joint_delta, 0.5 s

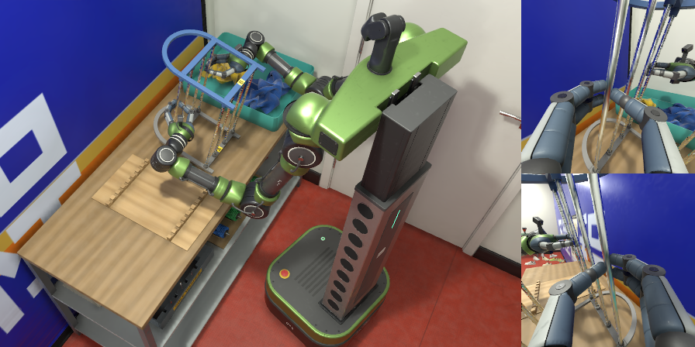R joints -6 38 68 93 -107 5, 678 75 1123, 29 95 9, 94 -30 15, 3, tips 0 -10 144, 12 9 146, -12 10 147. L joints 32 15 103 97 -103 18, 616 282 1122, 83 -55 11, -54 -83 -13, 3, tips 0 10 144, 12 -9 146, -12 -11 146. Torso joints 593. Base. Camera -500 1029 2496, 41 -44 -80, -70 -71 3

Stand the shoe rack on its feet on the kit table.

R502447622497505346497t500532479i500474486m500472485 L521471556522484308497t500469480i500526486m500527485 B500500500
